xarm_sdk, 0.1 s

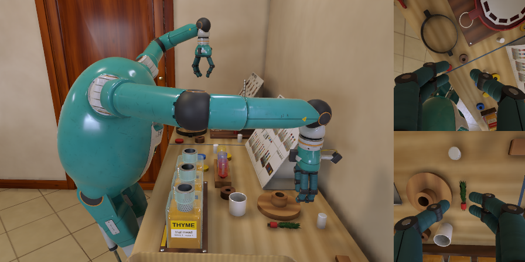R 595 -354 123, 0 9 -100, -3 -100 -9, 29, tips 0 -24 145, 12 22 146, -12 22 147. L 315 408 339, 1 0 -100, 86 -51 1, 32, tips 0 25 145, 12 -23 146, -12 -24 147. Base. Camera 325 -1032 544, -3 94 -34, 100 3 0
right.set_servo_cartesian([595.0, -353.6, 122.7, -175.1, -0.1, -1.7])
right.set_gripper_position(196)
right.move_thumb(0.0, -23.7, 145.3)
right.move_index(11.5, 22.5, 146.2)
right.move_middle(-11.5, 22.4, 146.5)
left.set_servo_cartesian([314.8, 408.2, 339.0, 179.5, -0.2, 59.5])
left.set_gripper_position(214)
left.move_thumb(0.0, 25.2, 145.2)
left.move_index(11.5, -23.3, 146.4)
left.move_middle(-11.5, -24.0, 146.7)
base.move(0.0, 0.0, 0.0)

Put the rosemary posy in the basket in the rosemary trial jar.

right.set_servo_cartesian([595.5, -351.4, 91.7, -175.1, 0.0, -1.7])
right.set_gripper_position(200)
right.move_thumb(0.0, -24.0, 145.3)
right.move_index(11.5, 22.8, 146.3)
right.move_middle(-11.5, 22.9, 146.5)
left.set_servo_cartesian([315.3, 408.2, 338.5, 179.5, -0.2, 59.5])
left.set_gripper_position(215)
left.move_thumb(0.0, 24.4, 145.3)
left.move_index(11.5, -23.2, 146.0)
left.move_middle(-11.5, -24.3, 146.5)
